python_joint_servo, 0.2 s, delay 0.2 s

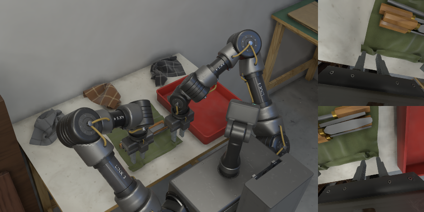R joints 140 11 -109 125 -53 35 29, 365 -70 55, 0 0 -100, -2 -100 0, 30. L joints 139 19 -109 130 -58 34 22, 370 122 56, 1 0 -100, -1 -100 0, 30. Torso joints 455. Base. Camera -388 659 1212, 56 -46 -69, -61 -79 3
right.servo_j([2.446, 0.195, -1.900, 2.190, -0.926, 0.614, 0.501])
right.gripper.move(0.030)
left.servo_j([2.433, 0.335, -1.897, 2.267, -1.011, 0.598, 0.387])
left.gripper.move(0.030)
torso.move(0.455)
base.move(0.000, 0.000, 0.000)

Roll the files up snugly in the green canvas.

right.servo_j([2.415, 0.171, -1.898, 2.204, -0.918, 0.570, 0.532])
right.gripper.move(0.027)
left.servo_j([2.401, 0.304, -1.887, 2.290, -0.996, 0.553, 0.438])
left.gripper.move(0.026)
